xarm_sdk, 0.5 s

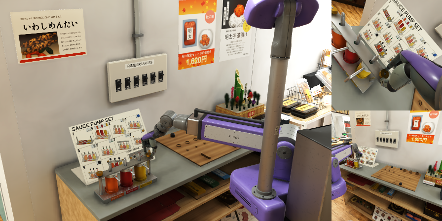R 508 430 144, -2 0 -100, 83 55 -1, 6, tips 13 29 122, 15 66 123, 7 33 78, -8 29 70, -16 31 61. Base. Camera -859 898 925, 86 -35 -36, -38 -92 0
arm.set_servo_cartesian([507.7, 429.9, 144.3, -179.2, -0.5, 123.6])
arm.set_gripper_position(53)
arm.move_thumb(13.1, 28.8, 121.6)
arm.move_index(15.2, 66.4, 122.6)
arm.move_middle(6.5, 32.8, 78.5)
arm.move_ring(-8.3, 29.0, 70.5)
arm.move_little(-16.4, 31.2, 60.7)
base.move(0.0, 0.0, 0.0)

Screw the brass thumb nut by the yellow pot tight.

arm.set_servo_cartesian([506.7, 429.6, 144.4, -179.6, 0.1, 65.3])
arm.set_gripper_position(0)
arm.move_thumb(19.3, 51.0, 113.5)
arm.move_index(18.3, 44.5, 116.7)
arm.move_middle(7.2, 31.1, 72.1)
arm.move_ring(-8.2, 28.3, 64.2)
arm.move_little(-15.6, 31.3, 57.9)
base.move(0.0, -0.1, 0.0)
